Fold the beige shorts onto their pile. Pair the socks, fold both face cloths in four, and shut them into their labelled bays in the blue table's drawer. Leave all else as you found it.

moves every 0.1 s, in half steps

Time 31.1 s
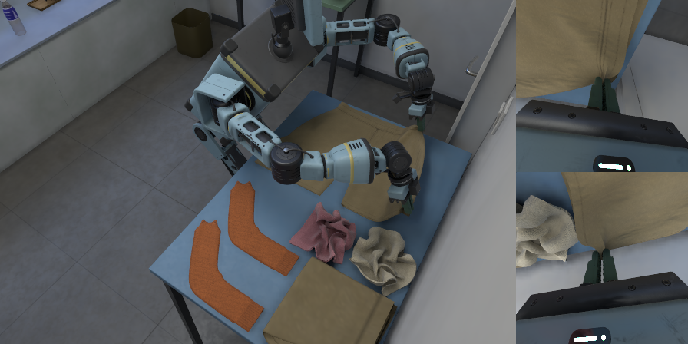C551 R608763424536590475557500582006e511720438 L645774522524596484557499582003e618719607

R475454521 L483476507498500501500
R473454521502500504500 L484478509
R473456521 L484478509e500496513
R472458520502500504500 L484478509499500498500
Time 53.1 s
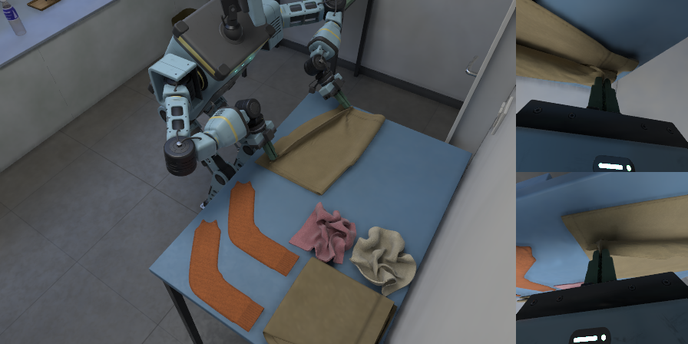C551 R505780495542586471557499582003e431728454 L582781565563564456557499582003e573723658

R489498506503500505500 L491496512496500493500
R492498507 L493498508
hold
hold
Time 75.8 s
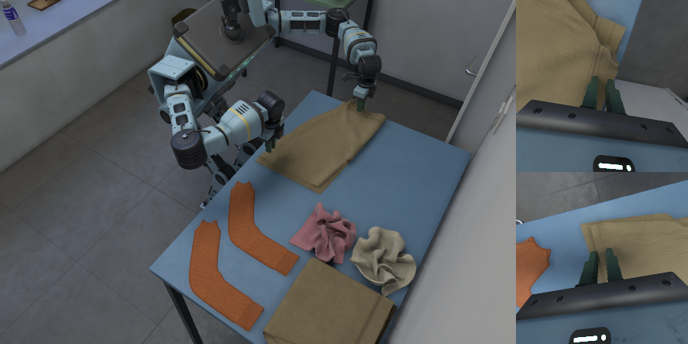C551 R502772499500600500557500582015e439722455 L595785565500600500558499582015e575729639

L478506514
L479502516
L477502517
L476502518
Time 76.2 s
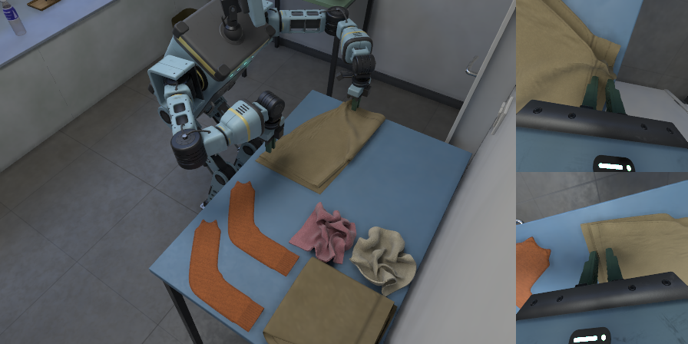C551 R502772499500600500557500582015e439722455 L590786568501600500558499582015e575730644

L476500518
L476500518
L475502516
L474502514e498494517
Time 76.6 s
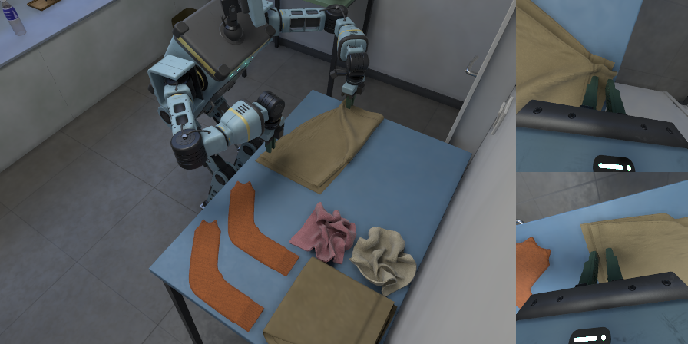C551 R502772499500600500557500582015e439722455 L585786572501600500558499582015e574730648

L474500514
L474498514
L472498511
L472490506
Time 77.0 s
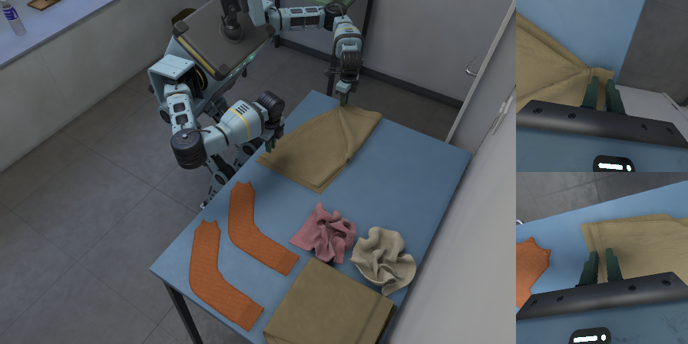C551 R502772499500600500557500582015e439722455 L579786575501600500558499582015e574729652

L467472502
L465454498
L466444496
L467444493
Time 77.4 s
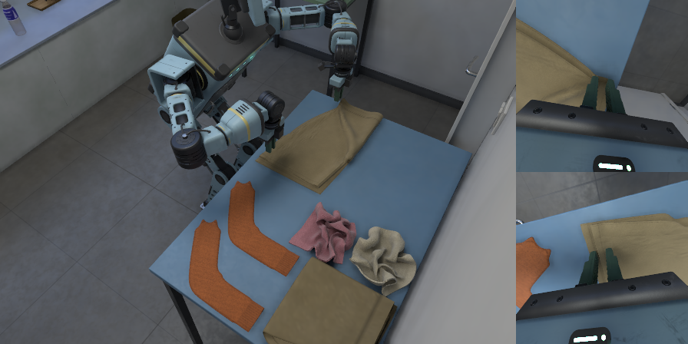C551 R502772499500600500557500582015e439722455 L572778575501600500558499582015e574726652

L472452495e500472491
L479464495
L487480498
hold
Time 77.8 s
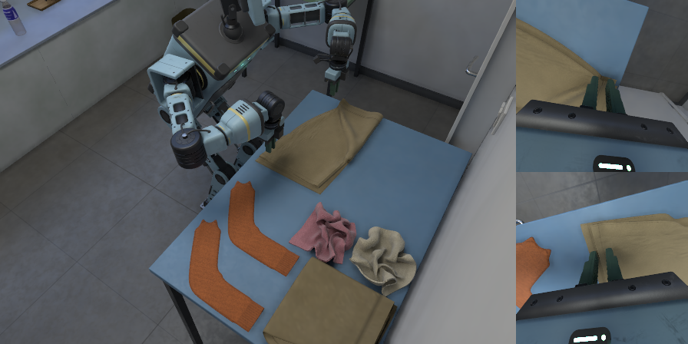C551 R502772499500600500557500582015e439721455 L567770574501600500558499582015e574722650

hold
hold
B501499501
B502496505
B504491510
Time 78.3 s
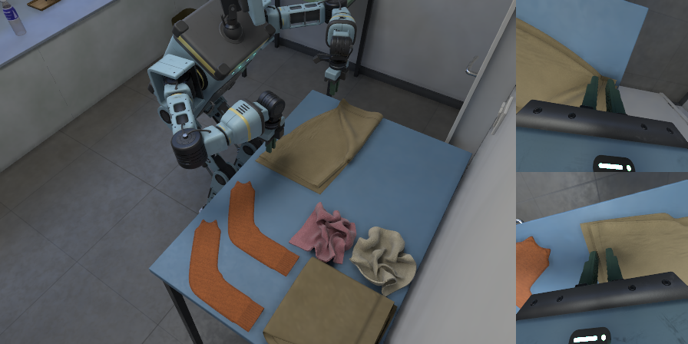C551 R502772499500600500557500582015e439721455 L567770574501600500557499582015e574722650

B506485515
B508480520
B510476524
B512473528
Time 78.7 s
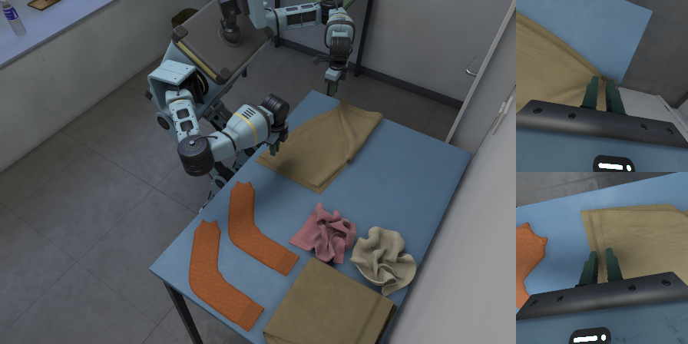C551 R505772495500600500553500585015e446721446 L567770573501600500553499585015e569722649

B513470532
B514467535
B515465537
B516464538
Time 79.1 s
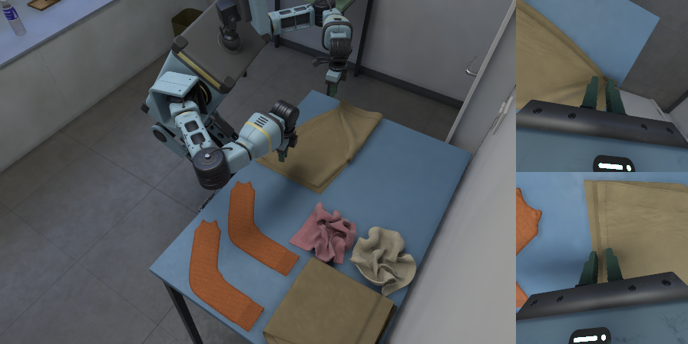C551 R514772487500600500543500590015e459721433 L566770571501600500544499590015e560722647

B516463539
B516463539
B516464538
B515466536
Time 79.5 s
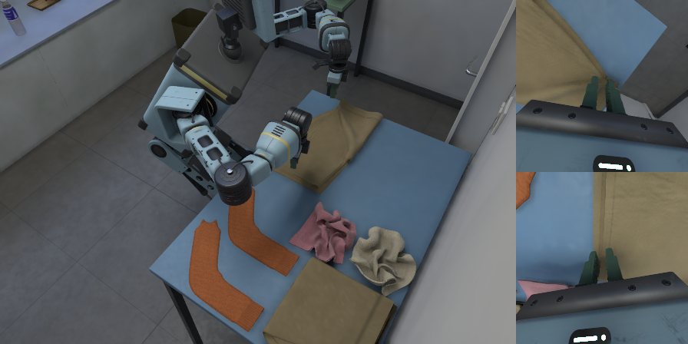C551 R524772479500600500532500595015e476721419 L566770569500600500533499594015e551722644

B514468534
B513470532
B512473528
B510477524
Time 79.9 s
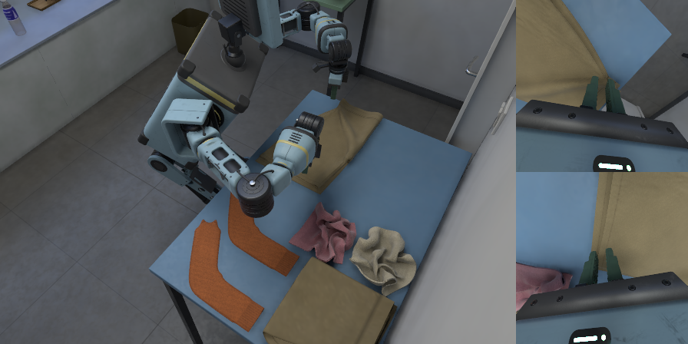C551 R533772473500600500523500597015e490721410 L566770567500600501524499597015e544722641

B508482519
B506486515
B503491510
B501496505
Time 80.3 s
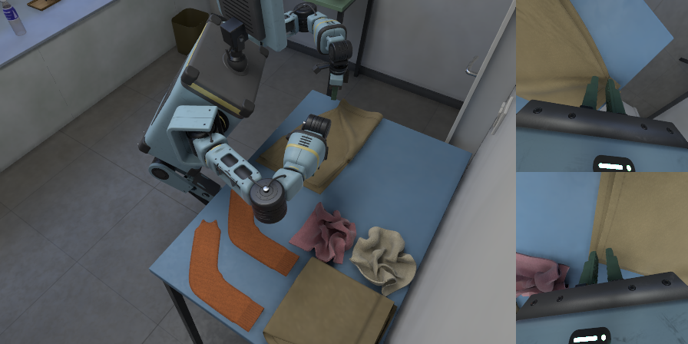C551 R537772471500600500518500598015e498721405 L567770566500600501519499598015e541722639

hold
hold
hold
hold
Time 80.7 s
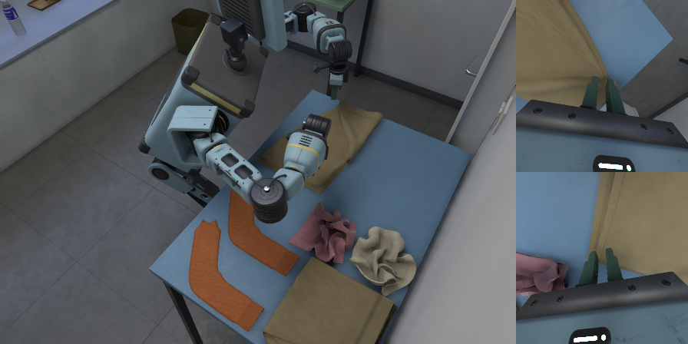C551 R537772472500600500518500598015e498721405 L566770567500600501519499598015e541722639

R512502509500504500503 L491502491500504500504
R523504522500506500510 L481506485500506500510
R535506531500510500500 L471508477500510500500
R543506538500514500507 L466510471500514500508
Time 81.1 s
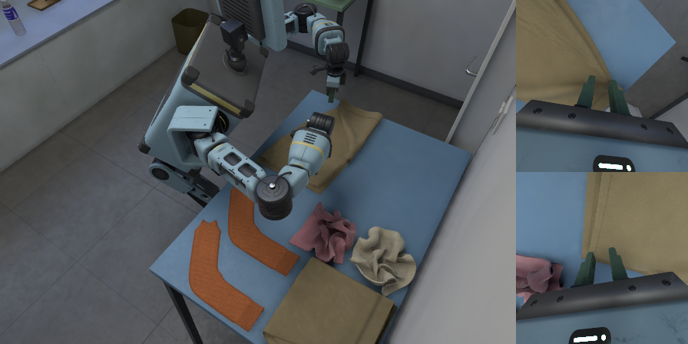C551 R542773475500600500522500597025e503722409 L563771564500600501523499597025e542722637

R552508545500516500500 L460510465500516500500
R556510549499516498508 L457512462500516500507
R559510550499516498500 L453512459500516500500
R559508550500518500508 L451512460500518500508
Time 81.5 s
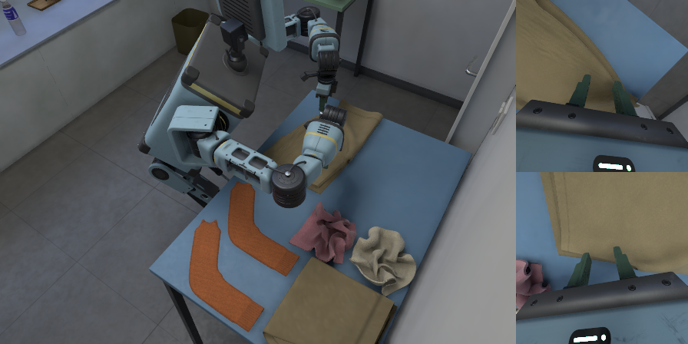C551 R554775485500600500534500594040e513723420 L553773556501600501535499594040e545723632

R559508550500518500500e541496559 L453512459498518501500
R560508552499518498507 L453514459498516501508e514500467
R560508552501518497500 L453514459500516500500
R557510551501516497506 L454512461500518500506
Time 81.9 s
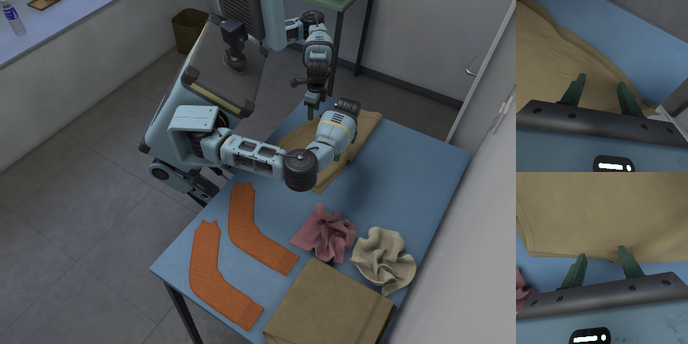C551 R567776497500600500547500589055e522722434 L543776547501600500546499589056e548723624

R554510546499516498500 L458512464499516503500
R548506542499514498504 L462510468498514501503
R539506534502512499500 L468508474500512500500
R529504525502508499500 L476506481500508500500
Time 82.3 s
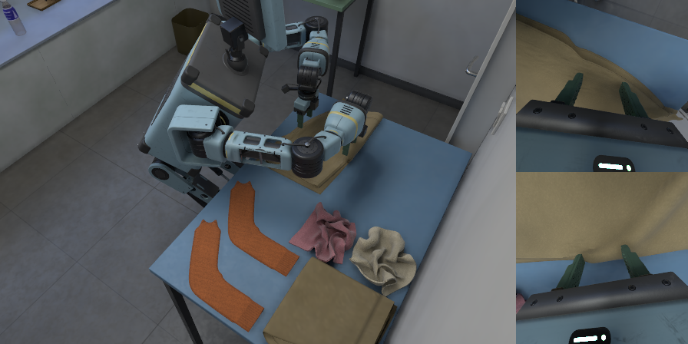C551 R576778505500600500555500584065e527723447 L536778541500600500555500584065e550725616

R516502512 L487502489500504500500
hold
R500500500 L500500500
hold
L500502500
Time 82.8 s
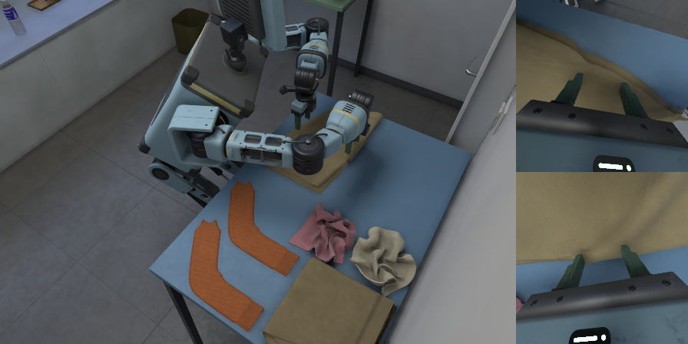C551 R579778507500600500557500582065e528724449 L533778539500600500557500582065e551725614

R500504500 L500506500
R502510499 L500512500
R502518499 L500520500
R504520498 L502526499
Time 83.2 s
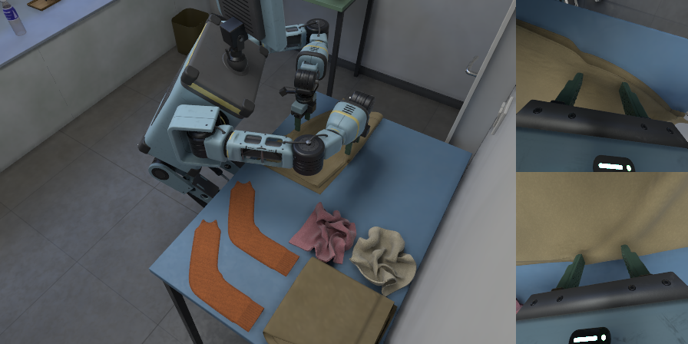C551 R579780507500600500557500582065e528725449 L533780539500600500557500582065e551727614

R504520498 L502526499
R502520499 L500524500
R502518499 L500522500
R502512499 L501516502
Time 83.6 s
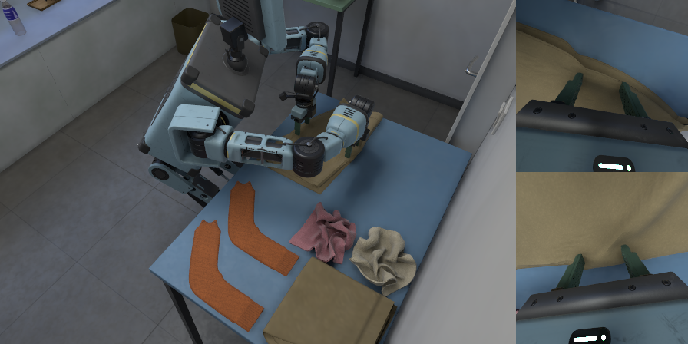C551 R580785507500600500557500582065e528727449 L533786539500600500557500582065e551730614

R502506499 L503508501
hold
hold
R500500500
R500504500 L500504500
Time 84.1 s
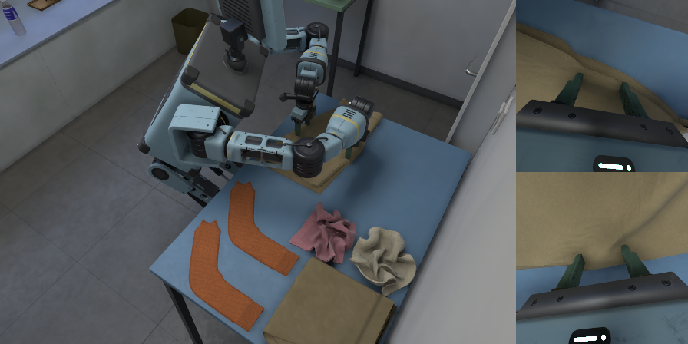C551 R580786506500600500557500582065e528727449 L534787539500600500557500582065e551731614

R500506500 L500506500
R500508500 L500506500
R500508500 L500506500
R500508500 L500508500
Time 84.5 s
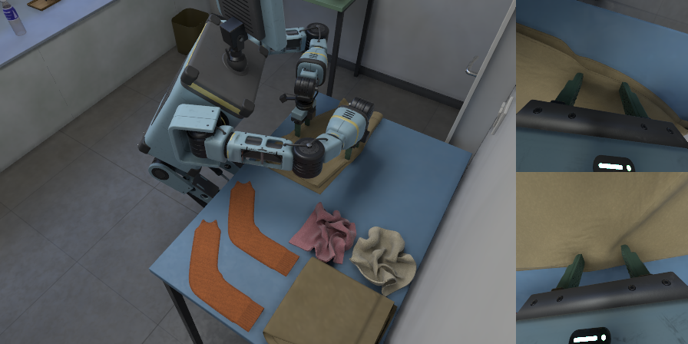C551 R580787506500600500557500582065e528728449 L534788539500600500557500582065e551731614

hold
hold
R500508500
hold
L500506500
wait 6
R500508500500502500494 L500506500501500502495
hold
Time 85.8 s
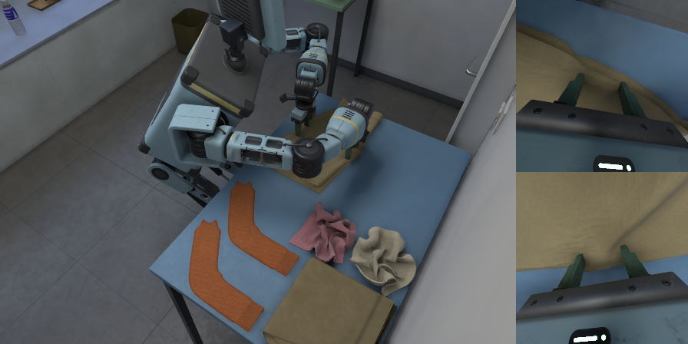C551 R580787507501600500557499582060e528728449 L533788539500600500557500582060e551731614

hold
hold
R500508500499500503494 L500508500500500500494
hold
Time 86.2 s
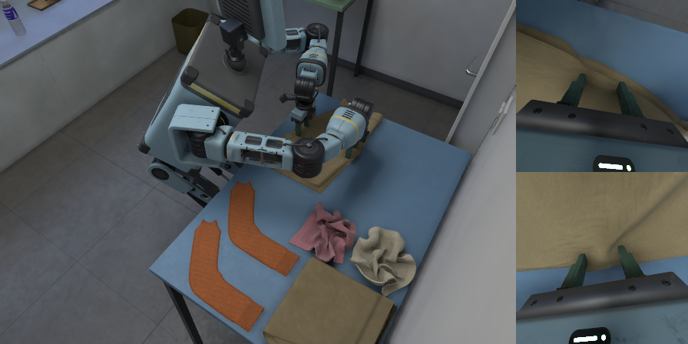C551 R580787507500600500557500582054e528728450 L533788539500600500557500582055e551731614

R500508500500500500494 L501506502502500499494
hold
R499508498500500500494 L500506500500500500494
hold
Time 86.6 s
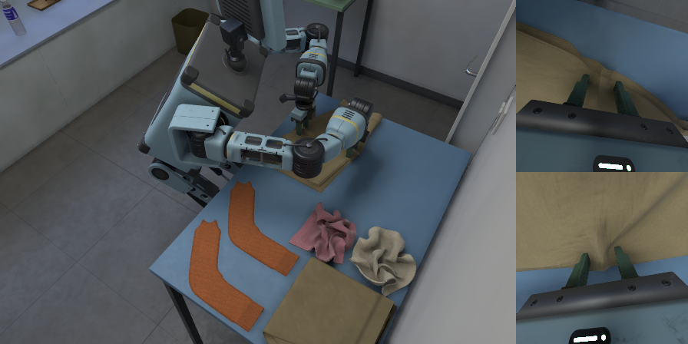C551 R580787507501600500557499582044e528728449 L533788539500600499557500582044e551731614

R500508500498500501494 L501508502501500502494
hold
R499508498501500502493 L501506502502500499493
hold
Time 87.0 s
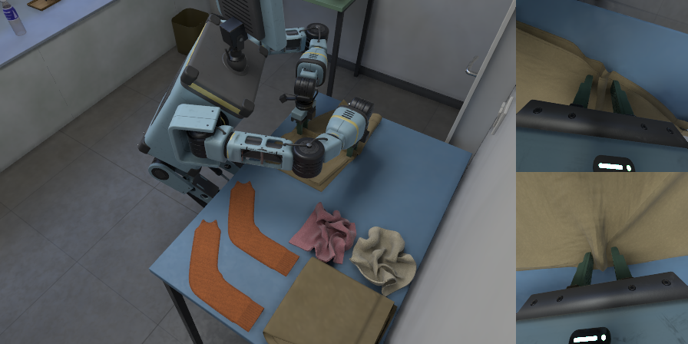C551 R580787507500600500557499582032e528728449 L533788539501600500557500582033e551731614

R500508500500500500494 L501506502500500500494
hold
R500510500498500501494 L501508502501500502494
hold
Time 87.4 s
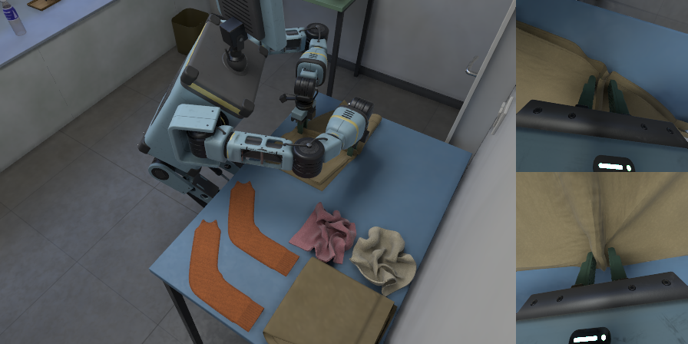C551 R580787507501600500557500582023e528728449 L533788539500600500557500582023e551732614

R501508497501500502493 L500506500502500499493
hold
R499508498498500501492 L501508502501500502493
R499508498498500501500
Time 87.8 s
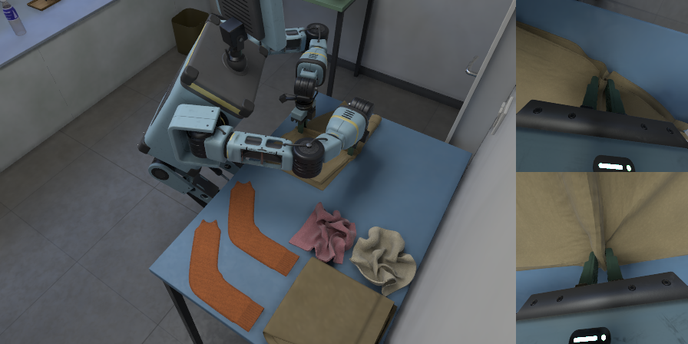C551 R580787507500600500557500582015e528728449 L533788539500600500557500582014e551731614

R500510500500500500492 L501506502500500500493
hold
L503508501500500500494
R502508499 L503508501501500502494
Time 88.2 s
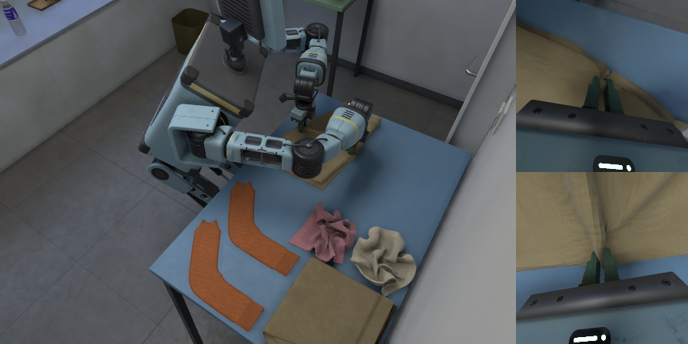C551 R580787507501600500557499582009e528728449 L533788539501600500557500582011e551731614

L503508501501500502495
hold
hold
L501506502
hold
L503508501
hold
hold
L503506501
R502510499
hold
hold
R502508499
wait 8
R500510500
hold
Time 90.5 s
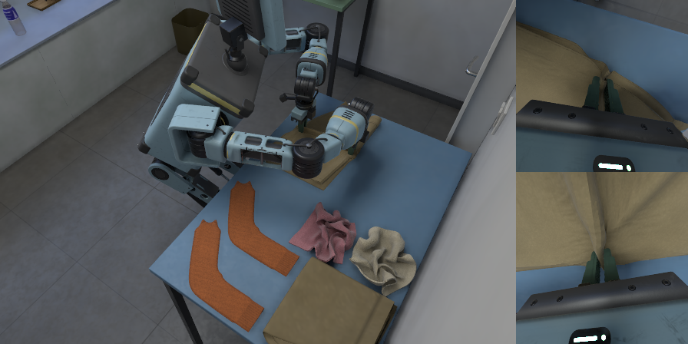C551 R580787507501600500557499582009e528728449 L533788539500600500557500582011e551731614

R502508499
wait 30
R500502500 L503500501
R500496500 L503492501
R501486502 L502486499
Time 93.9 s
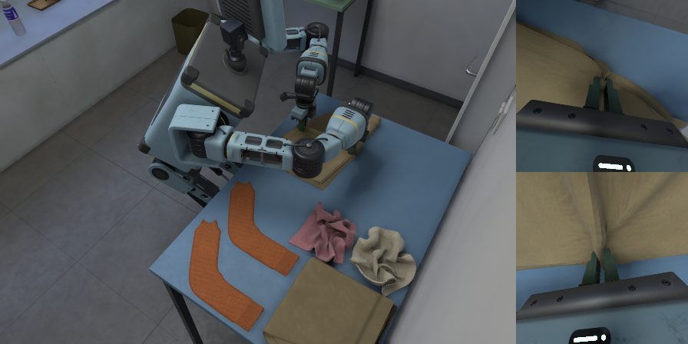C551 R580786506500600500557500582008e528728449 L534786539500600500557500582009e551731614

R501474502 L500478500
R500468500 L500470500
R500466500 L500466500
R500468500 L502468499
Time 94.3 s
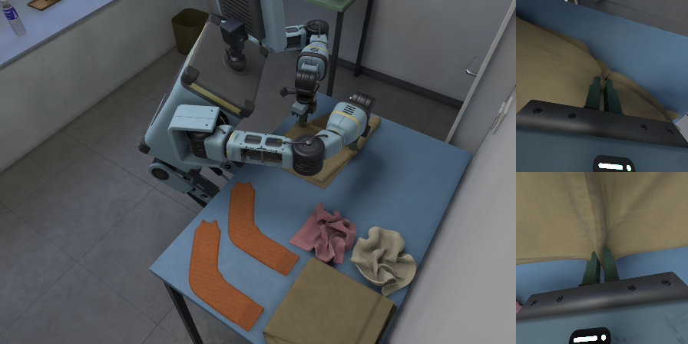C551 R580779507500600500557499582008e528725449 L534780539500600500557500582008e551728614

R500470500 L502472499
R500476500 L502478499
R500482500 L500484500
L500492500
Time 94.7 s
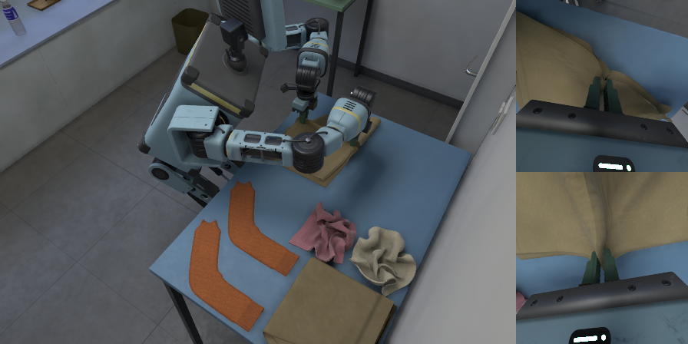C551 R580775507500600500557499582008e528722449 L534776539500600500557500582008e551725614

hold
hold
hold
R498488501 L500488500
R498474501 L500474500
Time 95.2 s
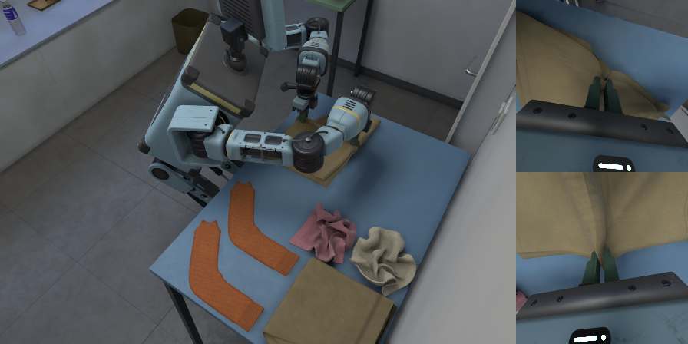C551 R580773507500600500557499582008e528722449 L534774539500600500557500582008e551724614

R500460500 L498460501
R500454500498500501500 L498452501
R501444502 L500446500
R499440503 L500442500
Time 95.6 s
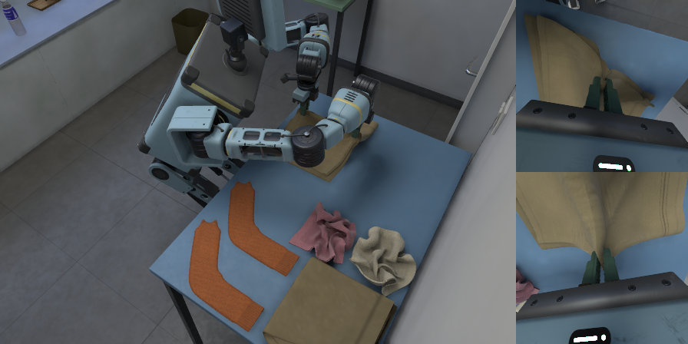C551 R579762507500600500557500582008e528717451 L534763539500600500557500582008e550719614

R500440500e500482504 L497440499e496460497
R499442498 L497440499
R500446500e493460508 L500444500
R500446500e495458512 L500446500
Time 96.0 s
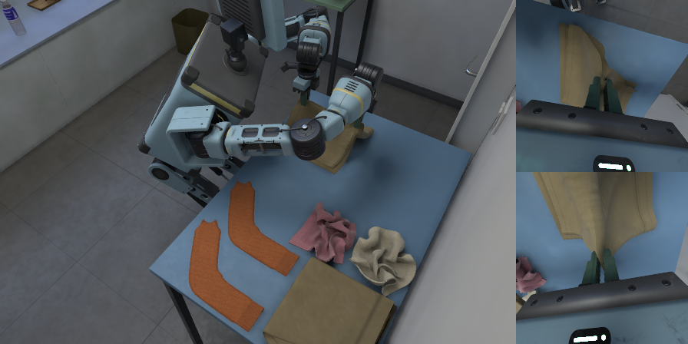C551 R579750507500600500557500582008e527711452 L534751539500600500557500582008e549712613

R500446500 L498446501
R500446500 L500446500e488456504
R500448500 L500450500e484448504
R500450500498500501500e492464515 L500450500e484454500
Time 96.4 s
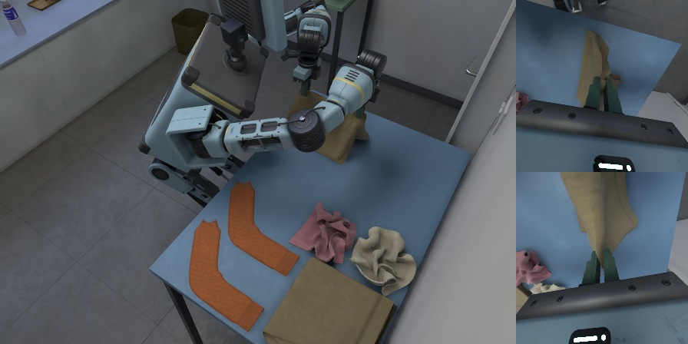C551 R579740507500600500557500582008e526705455 L534741539500600500557500582008e547703613

R500452500e489456517 L500452500e488466499
R499454498e490464515 L500454500500502500500
R500456496500508500500e491476509 L500454500500510500500
R495456491500518500500e491476505 L503456501500518500500
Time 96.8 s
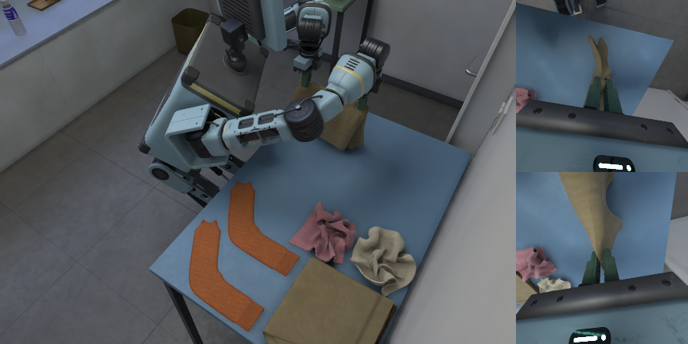C551 R579729506499600500560501580008e524697458 L534730539500600500561500579008e545697612

R491458487500522500500 L508458502500520500500e490476499
R487458480500522500500 L509460504500522500500e484468504
R483460473500522500500 L512460505500522500500e486472503
R480462468500522500500 L515462506500522500500e494486497
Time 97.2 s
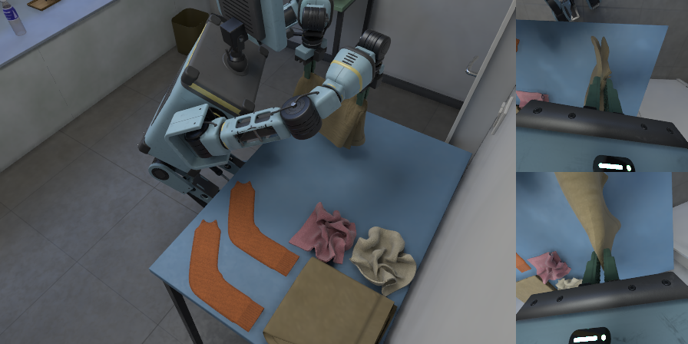C551 R576721503499600500571501570008e522692456 L536722539500600500572500570008e542691612

R481466469500520500500 L516466505502520499500
R482470471500518500500 L516470505501518497500
R483478477500514500500 L512476505499514498500
R488482482500512500500 L509484504500510500500
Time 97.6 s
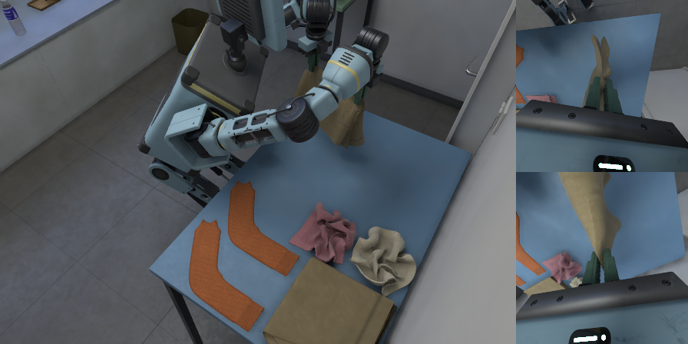C551 R572715496499600500580500560008e519689450 L539716540500600500580500560008e542690612

L504492503500506500500
hold
R500500500
hold
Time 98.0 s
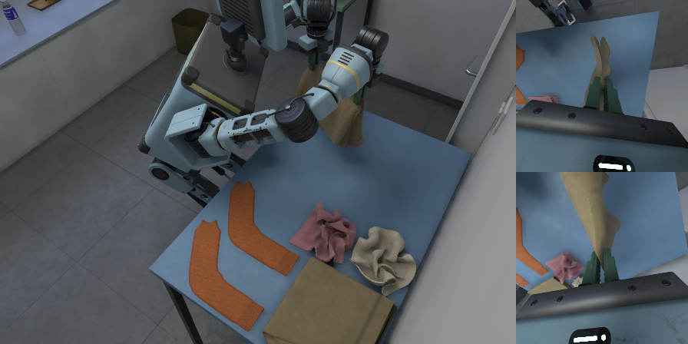C551 R572714495499600500582501558008e518689449 L540715541500600500582500558008e542690612

hold
hold
B500499498
B501495493
